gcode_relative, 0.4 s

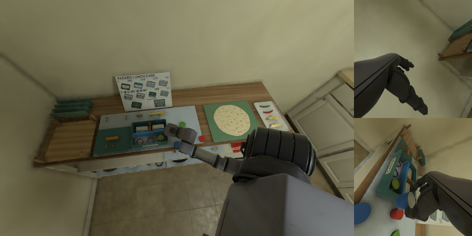R 394 -363 157, 21 -42 -88, 95 29 9, 25, tips 14 18 124, 23 72 126, 5 45 63, -12 42 56, -28 40 51. L 386 238 296, 52 30 -80, -83 -7 -56, 96, tips 15 12 123, 26 -105 124, 5 -106 125, -16 -106 122, -40 -102 103. Base. Camera 191 -60 953, 23 -45 -86, -89 -46 0

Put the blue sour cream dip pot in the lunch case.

T1 G91 G1 X74.8 Y46.2 Z-0.5 A-0.2 B0.1 C8.3 S9.9
